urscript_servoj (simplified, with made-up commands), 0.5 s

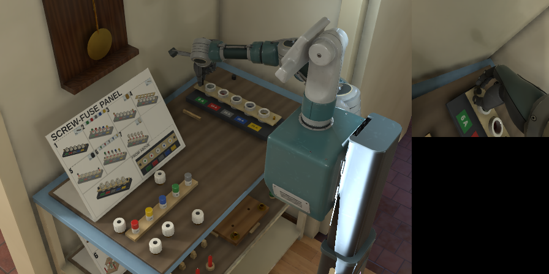R joints 77 41 -88 59 47 -73 86, 699 -374 80, 0 1 -100, 53 -85 -1, 26, tips 15 26 124, 23 68 125, 7 68 125, -10 40 66, -21 40 59. Torso joints 680. Base. Camera -354 931 1309, 46 -58 -67, -79 -62 0
servoj([1.3394, 0.7162, -1.5305, 1.0359, 0.8225, -1.2782, 1.5048])
rq_move(185)
set_thumb([0.015, 0.026, 0.124])
set_index([0.023, 0.068, 0.125])
set_middle([0.007, 0.068, 0.125])
set_ring([-0.010, 0.040, 0.066])
set_little([-0.021, 0.040, 0.059])
set_torso([0.680])
set_base([0.000, 0.000, 0.0000])

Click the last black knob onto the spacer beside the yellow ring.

servoj([1.3561, 0.8116, -1.4845, 1.0179, 0.8404, -1.2964, 1.4464])
rq_move(175)
set_thumb([0.015, 0.024, 0.124])
set_index([0.023, 0.070, 0.125])
set_middle([0.007, 0.070, 0.125])
set_little([-0.021, 0.039, 0.059])
set_base([0.000, 0.000, -0.0001])
